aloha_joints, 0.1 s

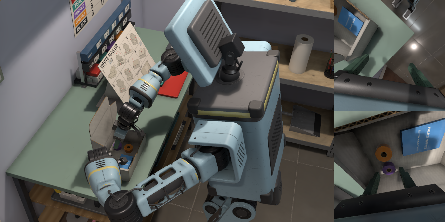R joints 90 10 -104 82 -119 67 -103, 511 -2 47, 30 2 -95, -9 100 0, 53. L joints 89 59 -94 109 -99 69 -99, 428 270 96, 3 -16 -99, -50 86 -15, 110. Torso joints 491. Base. Camera -147 1141 1447, 26 -69 -68, -94 -35 1
[1.545, 1.024, -1.638, 1.907, -1.728, 1.199, -1.728, 1.00, 1.574, 0.171, -1.823, 1.426, -2.083, 1.169, -1.802, 0.48, 0.491, 0.000, 0.000, 0.000]

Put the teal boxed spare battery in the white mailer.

[1.545, 1.023, -1.638, 1.907, -1.728, 1.199, -1.727, 1.00, 1.657, 0.233, -1.784, 1.537, -2.020, 1.240, -1.803, 0.48, 0.491, 0.000, 0.000, 0.000]
